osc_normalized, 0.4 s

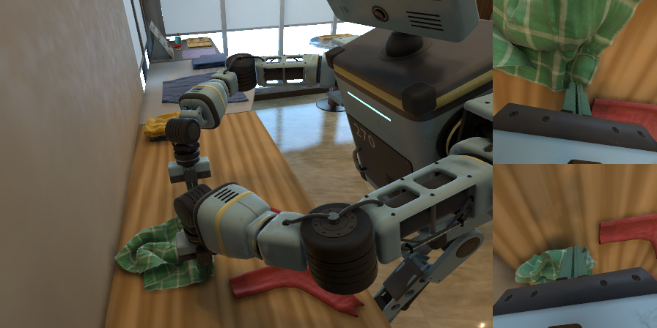R 568 -135 881, -1 20 -98, -100 1 1, 2. L 566 72 828, 0 -1 -100, -100 0 0, 2. Base. Camera 559 567 1445, -17 -82 -55, -97 23 -4

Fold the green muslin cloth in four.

[0.016, -0.008, 0.215, 0.004, -0.021, 0.001, 0.96, 0.039, 0.012, 0.371, -0.071, -0.017, -0.001, 0.95, 0.000, 0.000, 0.000]
